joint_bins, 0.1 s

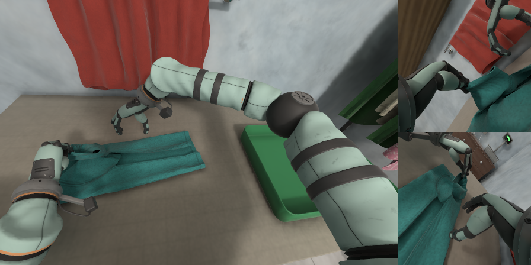R joints 108 44 -77 72 132 -63 -17, 651 1 799, 0 2 -100, 19 98 2, 59, tips 13 4 104, 18 75 105, 3 75 106. L joints 80 65 -78 131 10 -105 134, 608 153 807, 80 0 -61, -61 0 -80, 0, tips 11 -51 100, 17 -35 102, 4 -33 101. Torso joints 75. Base. Head -21 24. Camera 282 -32 1159, 63 -32 -71, -32 -94 13

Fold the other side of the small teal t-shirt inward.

127 121 131 117 134 120 118 185 128 128 128 128 128 128 128 128 128 128 128 128 128 128 128 128 0 128 128 128 128 128 128 128 128 128 128 128 128 128 128 128
